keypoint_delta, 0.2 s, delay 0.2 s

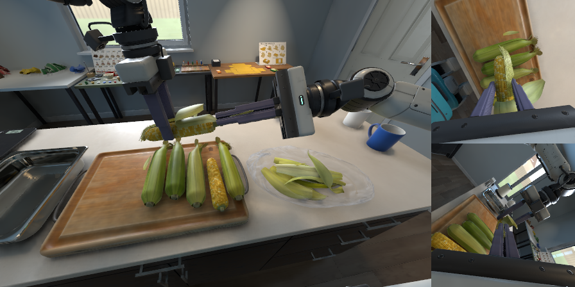R 14 174 281, -96 26 6, -15 -71 68, 2. L -114 221 309, 10 100 0, 2 0 100, 41. Base. Head -12 41. Camera 451, 0 66 75, 100 0 0

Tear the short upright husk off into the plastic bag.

R526497505499499504500505498 L496501501497500490497500510 B500500500 E499500
